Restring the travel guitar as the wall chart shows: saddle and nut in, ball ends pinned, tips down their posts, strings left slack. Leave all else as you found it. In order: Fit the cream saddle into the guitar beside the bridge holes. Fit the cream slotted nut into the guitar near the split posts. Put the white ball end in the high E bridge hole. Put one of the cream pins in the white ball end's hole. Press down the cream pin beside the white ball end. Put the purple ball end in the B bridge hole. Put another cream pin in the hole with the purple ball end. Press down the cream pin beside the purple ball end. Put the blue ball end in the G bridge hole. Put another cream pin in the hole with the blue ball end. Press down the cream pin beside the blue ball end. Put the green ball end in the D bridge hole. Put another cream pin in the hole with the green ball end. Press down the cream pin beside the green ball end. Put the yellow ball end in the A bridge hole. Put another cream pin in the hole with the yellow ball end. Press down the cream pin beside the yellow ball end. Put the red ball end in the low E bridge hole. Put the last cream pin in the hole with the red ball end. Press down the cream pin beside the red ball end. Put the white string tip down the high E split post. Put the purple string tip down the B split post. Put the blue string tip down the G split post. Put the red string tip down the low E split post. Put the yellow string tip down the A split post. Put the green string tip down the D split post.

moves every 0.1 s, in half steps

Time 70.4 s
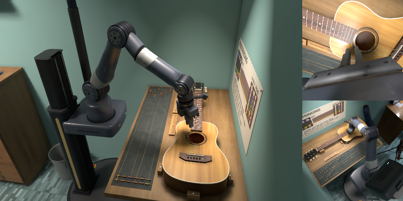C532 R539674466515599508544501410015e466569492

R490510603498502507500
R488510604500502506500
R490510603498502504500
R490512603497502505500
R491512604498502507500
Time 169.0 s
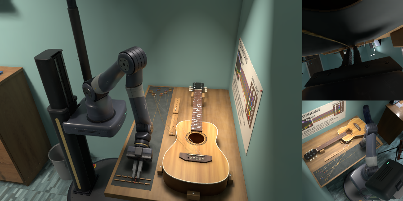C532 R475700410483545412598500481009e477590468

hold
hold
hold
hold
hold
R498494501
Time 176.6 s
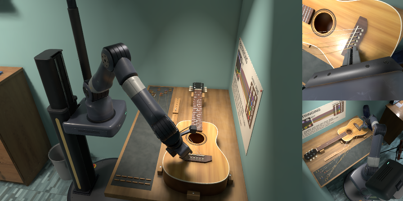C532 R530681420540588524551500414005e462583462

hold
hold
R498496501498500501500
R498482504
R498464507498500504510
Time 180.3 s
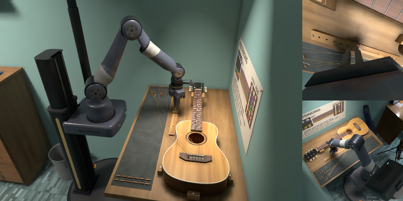C532 R530692532500600500540500408015e473571522

R498498494
hold
hold
hold
R499504498
R499508498500500500497
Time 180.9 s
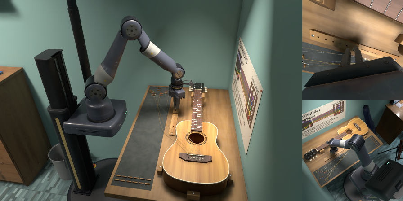C532 R530693531500600500540500408015e473571522

R499512498
R499514498
R499512498
R499506498
R499502498
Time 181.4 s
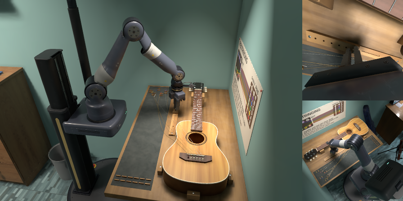C532 R530696531500600500540500408012e475573522

hold
R499498498502500499488
hold
R497498500500500500500
hold
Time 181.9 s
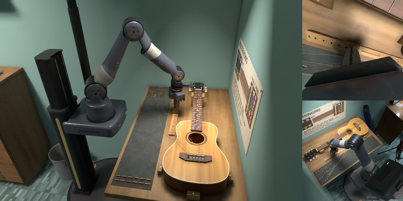C532 R530696531500600501540500408006e475573522

R499500498
hold
hold
hold
R499490498
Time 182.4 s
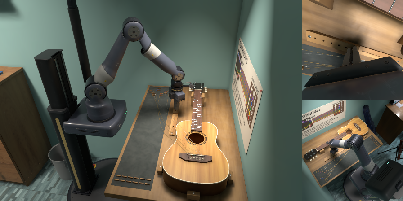C532 R530696531500600500540500408005e475573522

R499478498
R498458491
R497442481
R498434463
R499430443
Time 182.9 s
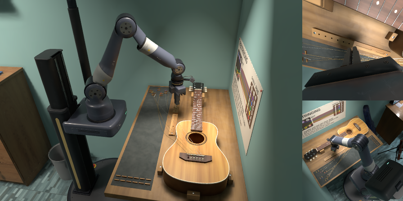C532 R530682525500600501540501408006e468568519

R501434426
R500446416
R500464406
R500478398
R501486395
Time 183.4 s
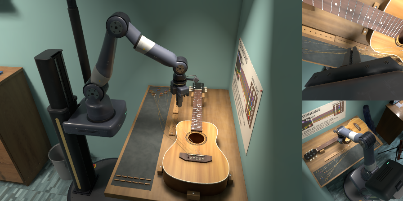C532 R530671503500600501540501408006e461564509

R502488394
R501490395
R502492394
R502490394
R501490395
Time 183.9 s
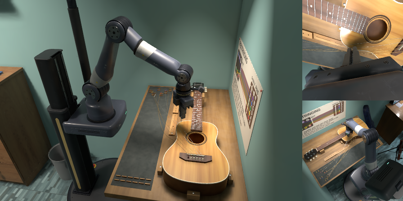C532 R531669473500600501540501408006e463566498

R501490395499500498500
R502490394
R502490394
R502492394
R502498397
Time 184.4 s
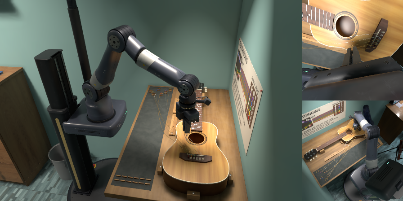C532 R532666444500600501540501408006e466572485

R500504398
R500512406
R500518419
R500526448
R500532472
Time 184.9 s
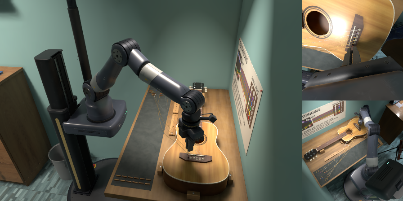C532 R532672420500600501540501408006e471582471

R499526490
R499516498
R497508503
hold
hold
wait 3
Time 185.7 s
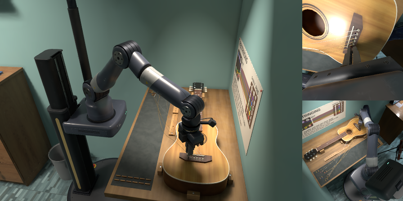C532 R532675420500600501540500408006e472584470

R500498503
hold
R498498504
hold
R498498501
hold
R498500501
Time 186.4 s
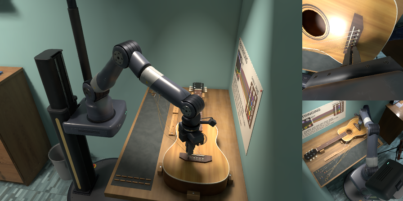C532 R532675420500600501540500408006e472584470

R500502503
R500504503
R500504503
R498506501
R498508501
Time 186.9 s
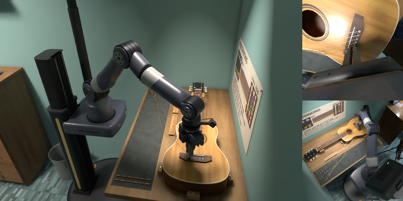C532 R533677420500600501540500408006e473584470

R498508501
R498508501
R498508501
R498508501
R498508501
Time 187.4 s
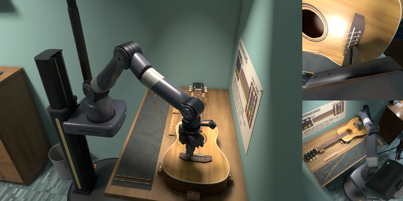C532 R533678420500600500540500408006e473585470

R498510501
hold
hold
hold
R500500500
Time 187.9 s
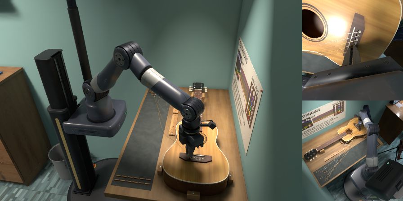C532 R533679420501600500540500408006e473585470

hold
hold
hold
R498498501
hold
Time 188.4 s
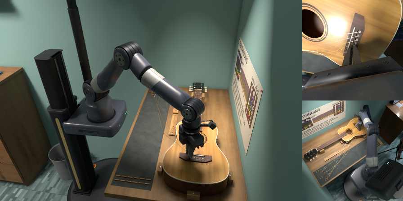C532 R533679420500600501540500408006e473585470

hold
hold
R498498501500500500510
R498498501500500500504
hold
hold
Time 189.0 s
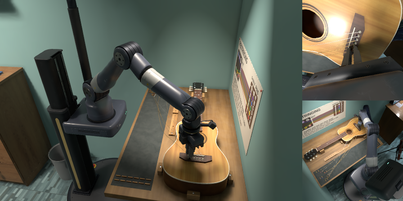C532 R533679420500600501540500408010e473585470

R497494500
R497488500500492500500
R494482500500480500500
R492486499500464500500
R489494496500450500500
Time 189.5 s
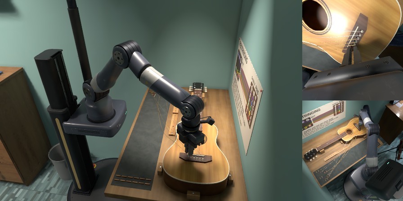C532 R532676420500600501554501416009e472584470

R489498496499444498500
R489498496499442498500
R489498496500442500500
R489498496500442500500
R490500498500452500500
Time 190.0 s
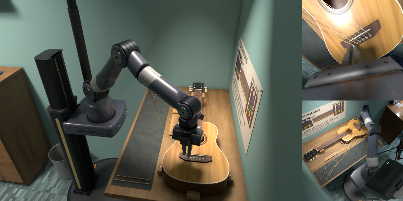C532 R529676419500600501592500461009e471583470

R493504498500466500500
R496510498500482500500
R498512501
R498514501
R498516501
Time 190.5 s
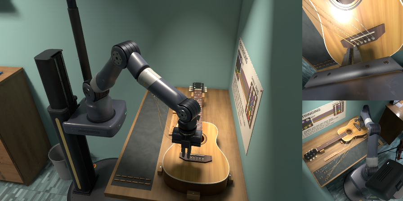C532 R529678418500600501596500472009e471583469

R498518501
R497520503500500500500
R497522503
R498520501
hold
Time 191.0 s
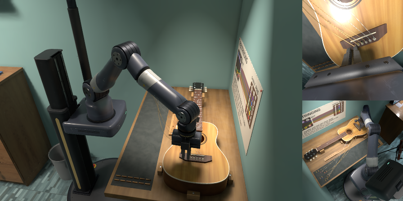C532 R529681418501600500596499472009e471584469

hold
R498506501
R498496501501502502503
R498478504500502500503
R498460510502504499496
R489456530509512498500
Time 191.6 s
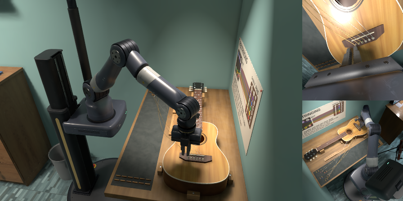C532 R528675420501600502595500470006e470582470

R481464552515522496500
R473470577522534495500
R469476594526542497500
R467482598527544498500
R469484600530546501500
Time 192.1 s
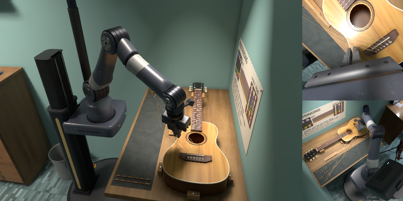C532 R522669440508598519582505442006e461571478

R469486597531546505500
R472490594529544507500
R471494593529544510500
R471494593530544514500
R472496591528544518500
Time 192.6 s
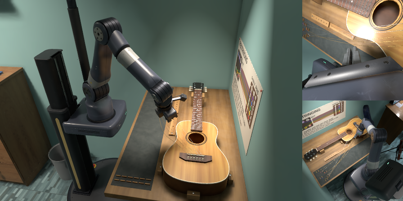C532 R514666466514590540549529418006e453564487

R475498589527542519500
R474500587525542521500
R474502584524542522500
R476504586523540525500
R477506582523540525500
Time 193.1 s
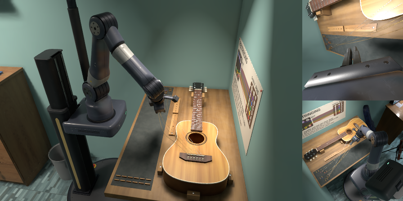C532 R507667492515582555502556417006e448561494

R478508579522540526500
R476508580520540530500
R478510579517538530500
R479512578517538530500
R481514576517538530500
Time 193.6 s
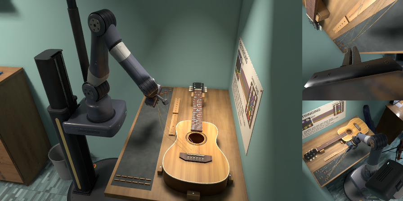C532 R501670515516576563456563436006e445559500

R481516576517538533500
R481518574516538534500
R481520574513538534500
R481520576511538535500
R482522575511538535500
